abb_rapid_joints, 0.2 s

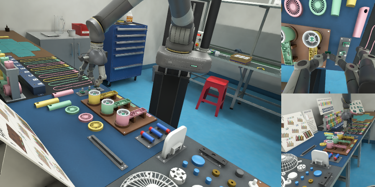R joints 9 50 -62 122 46 58 -4, 284 -389 93, 0 0 -100, -52 -85 0, 4, tips 0 -15 175, 30 95 177, 0 12 177, -30 97 176. Torso joints 809. Base. Camera 1206 -52 502, -90 -10 -42, -16 98 12
MoveAbsJ [9.1,49.8,-61.9,121.6,46.0,58.1,-3.7], vmax, fine, tool0;
g_MoveTo 3.9;
Set_thumb [0.0,-14.8,174.9];
Set_index [30.3,94.8,176.6];
Set_middle [0.0,12.4,177.4];
Set_ring [-30.3,96.6,176.0];
Set_torso [809.4];
Set_base [0.0,0.0,0.0];

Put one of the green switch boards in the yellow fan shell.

MoveAbsJ [8.2,50.8,-62.7,121.2,46.5,59.3,0.6], vmax, fine, tool0;
g_MoveTo 0.0;
Set_thumb [0.0,-3.2,170.1];
Set_index [30.3,94.7,176.7];
Set_middle [0.0,-8.2,167.6];
Set_ring [-30.3,96.2,176.2];
Set_base [0.1,0.0,0.0];
